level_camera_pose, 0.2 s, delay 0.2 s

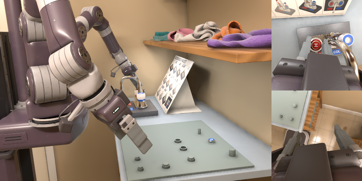R -22 236 579, 47 83 29, 53 -1 -85, 94. L 1 291 1480, 51 85 -9, -18 0 -98, 32. Base. Camera 423, -1 21 98, 100 6 0
R495559395547583529553499415094 L500573620551585491482500402032 B500500500

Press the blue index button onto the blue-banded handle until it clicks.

L500557619546588494494496400032
